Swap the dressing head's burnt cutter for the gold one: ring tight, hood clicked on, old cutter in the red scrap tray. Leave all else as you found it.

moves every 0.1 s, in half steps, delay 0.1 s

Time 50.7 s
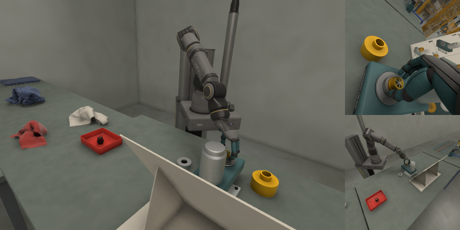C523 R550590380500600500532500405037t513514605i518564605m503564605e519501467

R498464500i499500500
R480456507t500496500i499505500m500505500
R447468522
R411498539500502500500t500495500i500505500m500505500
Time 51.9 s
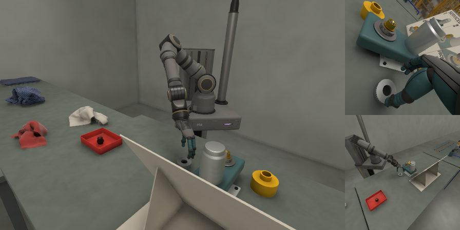C523 R517600395500600500530500405069t512498605i518580605m503580605e498511485

hold
hold
R500502500500502500500
R500500500
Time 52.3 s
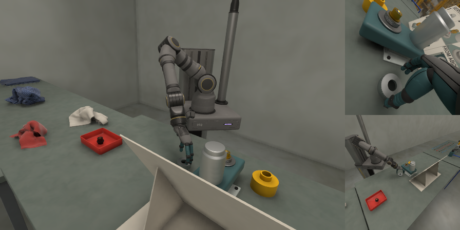C523 R516604396500600500530500404070t512498605i518580605m503580605e498512483

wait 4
R500500498
hold
hold
R502510498
R500520498
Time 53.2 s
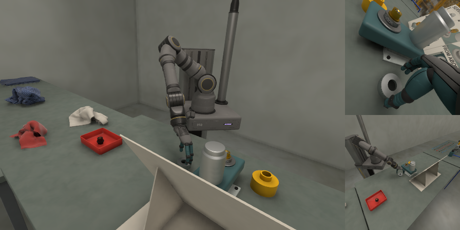C523 R516604396500600500529500404070t512498605i518580605m503580605e498511483

R500532498
R500534498
R500532498
R500526498
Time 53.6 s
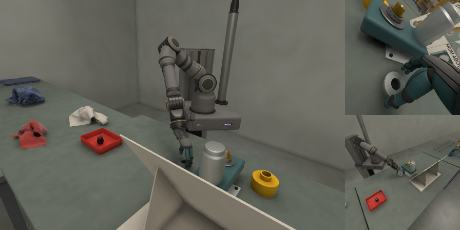C523 R516609395500600500529500404070t512498605i518580605m503580605e498513479

R498518500
hold
R500504500
hold
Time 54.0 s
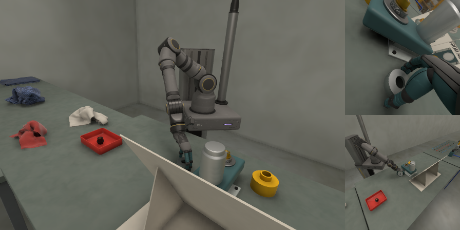C523 R516612395500600500529500404070t512498605i518580605m503580605e498513478

hold
hold
Rt500504500i500495500m500495500
hold
Rt500504500m500495500
